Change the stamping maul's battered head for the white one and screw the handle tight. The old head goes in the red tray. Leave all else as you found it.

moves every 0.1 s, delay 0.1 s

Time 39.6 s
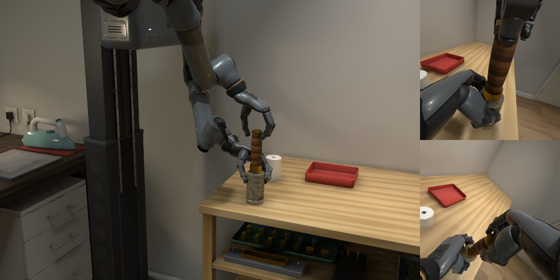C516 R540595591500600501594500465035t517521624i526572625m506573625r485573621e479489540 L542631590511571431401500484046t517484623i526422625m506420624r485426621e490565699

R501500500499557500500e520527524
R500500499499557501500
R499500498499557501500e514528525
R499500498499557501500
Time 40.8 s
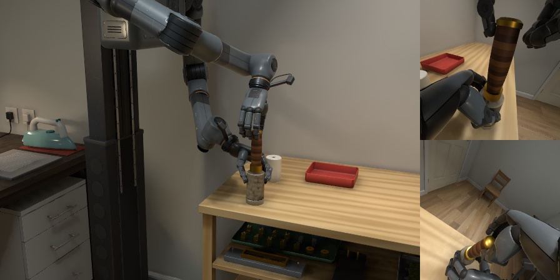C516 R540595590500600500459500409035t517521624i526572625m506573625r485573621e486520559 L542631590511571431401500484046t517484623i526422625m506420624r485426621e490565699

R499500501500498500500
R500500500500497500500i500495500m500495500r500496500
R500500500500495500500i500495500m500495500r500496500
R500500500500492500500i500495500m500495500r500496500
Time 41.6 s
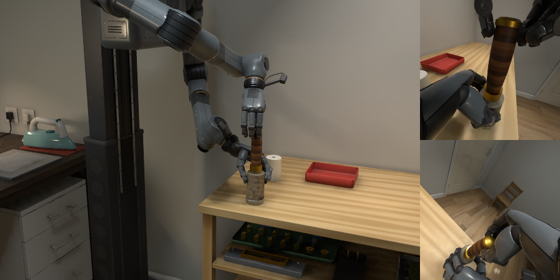C516 R540595591500600500487500401026t517521624i525564625m506562625r486564621e485517555 L542631590511571431401500484046t517483623i526422625m506420624r485426621e490565699

R499500502500448500500t500511498i499492498m500498499r501493500
R500501502500448500500t501522495i499486496m500497498e486472475
R500501502501448500500t503529491i498481493m500495496
R499500501501448501500m500494497r500499500e480471476
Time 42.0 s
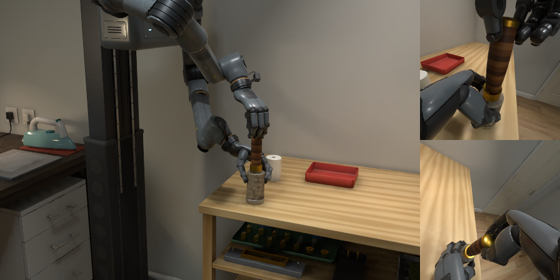C516 R540595591500600499559499419020t517525623i525565625m506558624r487557621e481505544 L542631591511571431401500484046t517483623i526422625m506420624r485426621e490565699

R498500501501448501500t504526492i498478493m500491497r500498500
R499501501501448500500e479475482
R499501501501448500500
R498501500501448501500i498478492m500492496 Li498527493r499505500
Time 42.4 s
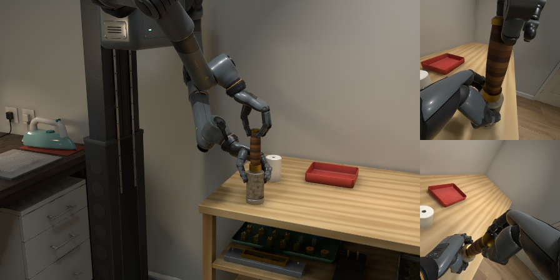C516 R540595592500600499599500486019t516527623i525565626m506558624r487555621e472494535 L542631591511571431401500484046t517484623i526423625m506420624r485426621e490565700

R499502500501448501500 Li498527493r499505500
R499502499501448501500 Li499526493r499505499
R500502498501448502500 Li499526493r499506499
R501502499501448502500e521499514
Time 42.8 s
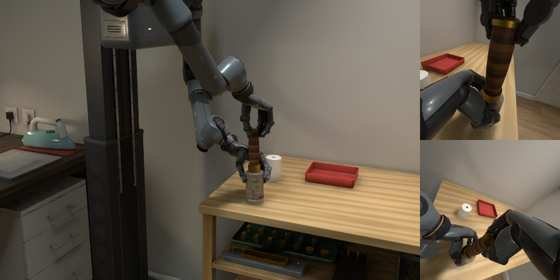C516 R540595592501600499579500562019t516526623i525565626m506558624r487554621e470487534 L541631591512571430401500484046t516484623i526423625m506420624r485426621e490565699

R501502499501448502500 Lt507453482i499525493r499505499
R500502498500448502500 Li499525493r499505499
R501502499500448501500 Li499525493r499505499
R501502500500448501500 Li499525493r499505500
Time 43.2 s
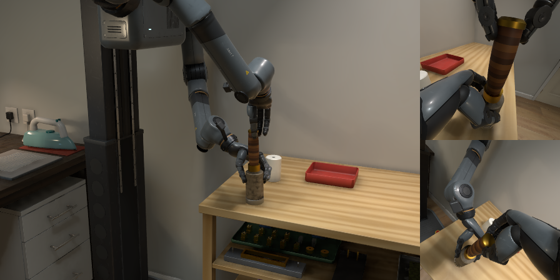C516 R540595591501600500510500599019t516526623i525565626m506558624r487554621e481489542 L541631590512571431401501484046t516485623i526424625m506420624r485426621e490565699

R502501500500448501500e527520534 Lt507453482i499525493r499505500
R502501500499448501500 Li499525493r499505500
R502501500499448501500e522518538 Lt507453482i499526493r499505500
R503501500499450501500 Li499526493r499505500
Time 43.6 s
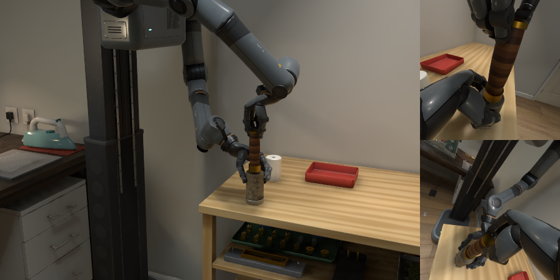C516 R540595591501600501436500577019t516526623i525565626m506558624r487554621e492495556 L542631590512571431401501484046t517485623i526423625m506420624r485426621e490566699

R502501500499459501500e513512529 Li499526493r499505500
R501501501499471500500 Li499526493r499505500
R501501500500484500500t505526491e502505508 Li499526493r499505499
Li499526493r499505499
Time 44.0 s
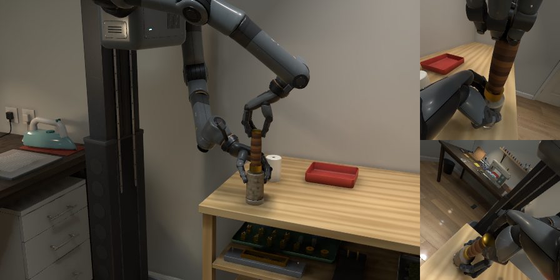C516 R541596592500600500403500525019t516526623i525565626m506558624r487554621e498500568 L542631590511571431401500484046t518484623i526423625m506421624r485427621e490565699

Li499526493r499505499
Li499526493r499505500
R501501500499502500500t504520494i499483494m500494497 Li499526493r499504500
R501501501499507500500t501507498i499494498m500498499 Li499526493r499505500
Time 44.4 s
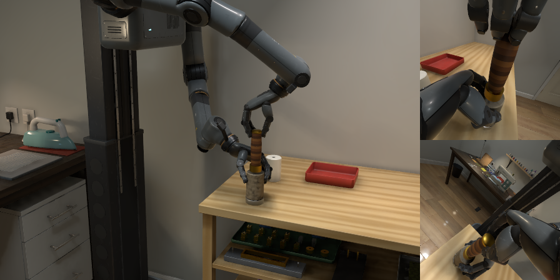C516 R541596592499600501402499519019t516526623i525565626m506558624r487554621e498501569 L542631590511571431401500484046t518484623i526423625m506421624r485427621e490566699

R501501501500514499500t500499500i500501500m500501500r500501500 Li499526493r499505499
R500501500501527499500i500502500m500502500r500502500 Lt504453482i499526493r499505499
R499501499500540499500t501499500i500502500m500502500r500503500 Li499526493r499505499
R498500499500550500500t502499500i500502500m500502500r500503500 Li499526493r499505499
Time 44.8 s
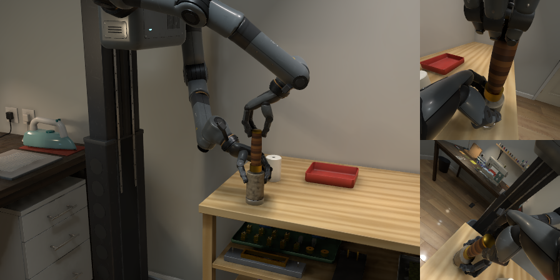C516 R541596592500600500408500540023t515524623i525566626m506560625r487555621e496502565 L542631590511571431401500484046t518484623i526423625m506420624r485427621e490566699

R498500500501556500500t502496500i501506500m500506500r499507500 Li499526493r499505499
R499500500501558499500t502494500i501507499m500512499r499510500 Li499526493r499505499
R499499501501558499500t502495500i500505499m500513499r499511500e465489459 Li499526493r499505499
R500498502501558500500t500499500i500502499m500507500r499511500 Li499526493r499505500
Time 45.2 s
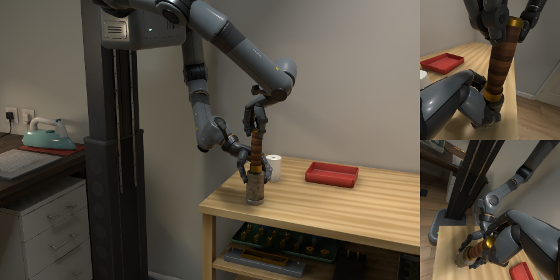C516 R540596591500600499464501593034t516520623i526571625m506567624r486562621e485500547 L542631590511571431401500484046t518484623i526423625m506420624r485427621e490565699

R500499502501558500500t500503500m500501500 Li499526493r499505500
R501499502501558499500i500499500m500498500 Li499526493r499505499
R501498502501558499500t500503500m500498500r500501500 Li499526493r499506499
R502498502501558499500 Li499526493r499506499
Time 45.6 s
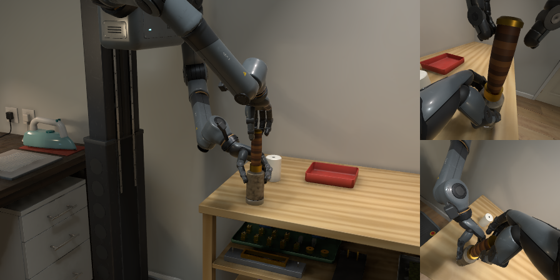C516 R539596592499600499547501588038t517520623i526573624m506574624r485573621e472493535 L542631590511571431401500484046t517484623i526423625m506420624r485427621e490565699

R503498501501558499500e518468515 Li499526493r499505499
R503498500501558499500e518481515 Li499526493r499505499
R502500499500558499500e508510505 Li499526493r499505499
R500501497499558500500e507527505 Li499526493r499505499
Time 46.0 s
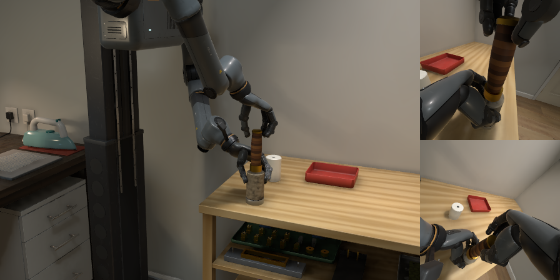C516 R540595593500600501597500523035t517521623i526572625m506573624r485573621e477481539 L542631590511571431401500484046t517484623i526423625m506420624r485427621e490565699

R498502496499558501500 Li499526493r499505499
R499500498499558501500e520526519 Li499526493r499505499
R500500499499557501500e522527524 Li499526493r499505499
R501500500499557500500 Li499526493r499505499
